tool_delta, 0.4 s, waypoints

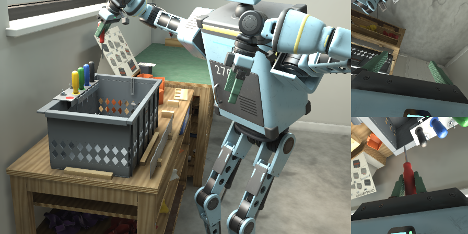R -314 260 1654, -49 84 23, -42 1 -91, 25. L 180 320 1058, -21 98 0, -3 0 -100, 110. Base. Camera 703, 2 36 93, 100 -5 0

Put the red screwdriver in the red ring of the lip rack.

R506650462489500485487 L500500500500500500500 B500500500
